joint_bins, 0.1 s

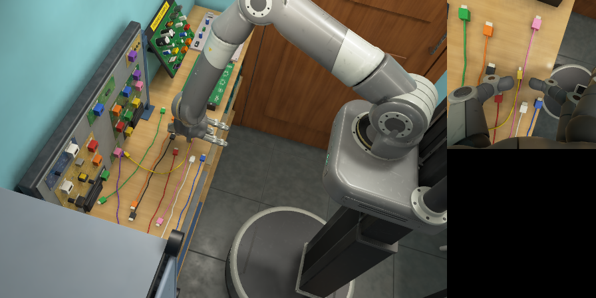R joints 14 68 15 100 108 -39 64, 577 -107 854, 6 -35 -94, -97 -25 3, 25, tips 0 -25 158, 30 125 157, 0 23 160, -30 125 157. Torso joints 980. Base. Camera 342 651 1946, 8 -56 -83, -95 -31 11

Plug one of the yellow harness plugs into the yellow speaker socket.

128 128 128 128 128 128 128 42 128 128 128 128 128 128 128 128 128 128 128 128 128 128 128 128
